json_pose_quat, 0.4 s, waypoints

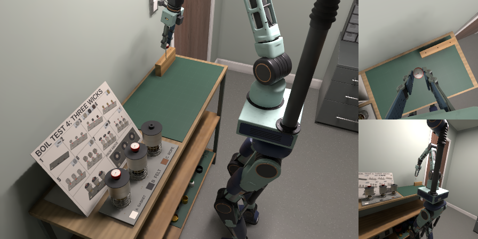R 553 -194 239, 23 -3 -97, -14 -99 -1, 30. Base. Camera -32 1083 1004, 28 -69 -67, -93 -38 0
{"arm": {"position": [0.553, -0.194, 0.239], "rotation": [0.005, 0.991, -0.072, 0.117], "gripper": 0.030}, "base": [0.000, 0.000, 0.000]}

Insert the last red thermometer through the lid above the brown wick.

{"arm": {"position": [0.508, -0.050, 0.259], "rotation": [0.002, 0.991, -0.072, 0.112], "gripper": 0.024}}
